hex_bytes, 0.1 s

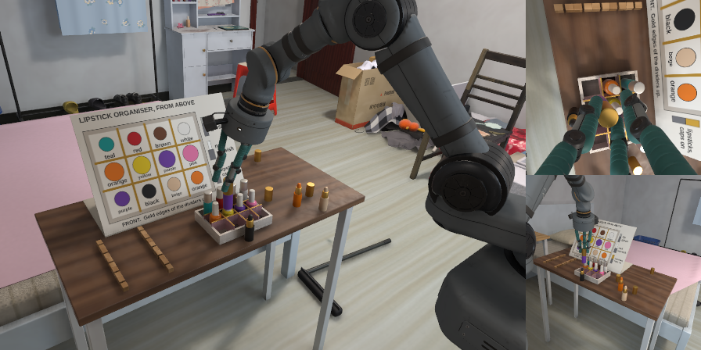R -62 461 794, -28 95 9, -92 -30 26, 28. Base. Camera 1375, 3 48 87, 100 -6 0

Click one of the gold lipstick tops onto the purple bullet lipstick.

8307DC89080780C7CFD59800800800
